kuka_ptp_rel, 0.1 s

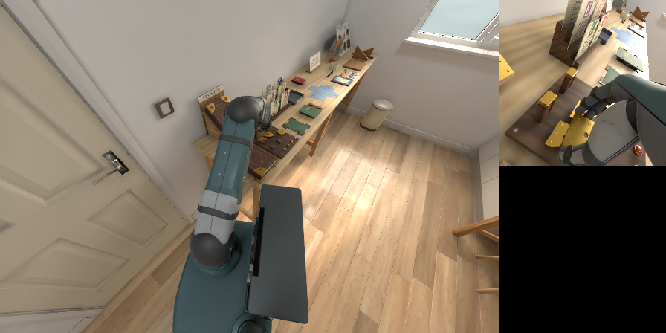R joints 98 49 82 11 26, -11 -693 102, 25 -9 -96, -48 -88 -4, 46, tips 15 15 125, 23 76 125, 7 77 125. Torso joints 679. Base. Head -82 52. Camera -49 98 774, 9 -61 -79, -99 -14 0

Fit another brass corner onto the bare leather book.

PTP_REL {A1 -0.03, A2 -0.04, A3 0.06, A4 -0.03, A5 0.01}
GRIP(31.6)
